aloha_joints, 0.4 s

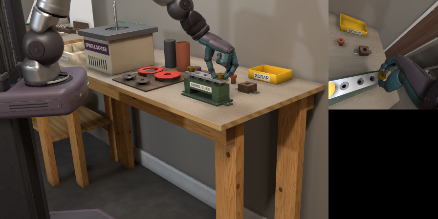R joints 6 24 9 108 -28 12 29, 575 19 92, -1 1 -100, 100 -6 -1, 21, tips 13 28 124, 25 64 125, 5 64 124, -10 43 56, -22 42 51. Torso joints 560. Base. Camera 411 -1158 421, -1 94 -34, 100 -1 -6
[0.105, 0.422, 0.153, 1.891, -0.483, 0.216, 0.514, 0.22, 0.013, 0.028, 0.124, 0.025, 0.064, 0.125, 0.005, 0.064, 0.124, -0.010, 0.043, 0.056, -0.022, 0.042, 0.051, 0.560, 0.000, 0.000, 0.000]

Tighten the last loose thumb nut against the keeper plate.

[-0.470, 0.483, -0.374, 1.821, -0.628, 0.469, 1.288, 0.06, 0.021, 0.058, 0.112, 0.022, 0.050, 0.120, 0.005, 0.052, 0.119, -0.010, 0.044, 0.055, -0.022, 0.042, 0.051, 0.559, 0.000, 0.000, 0.000]
